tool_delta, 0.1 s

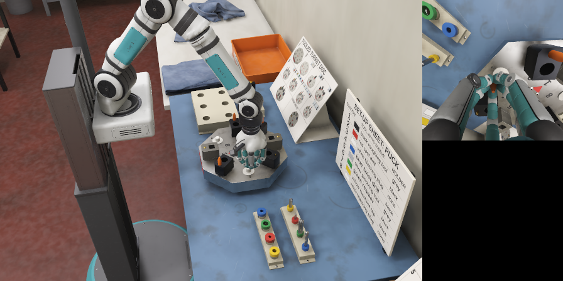R 73 1050 1125, 0 100 -1, 5 1 100, 8, tips 0 -10 147, 10 -3 147, 7 10 148, -8 11 147, -11 -3 147. Base. Camera 1192, -4 64 77, 100 6 0

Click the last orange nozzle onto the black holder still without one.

R448533483499500499492t500515491i481506487m486480485r513483486l521507486 B500500500
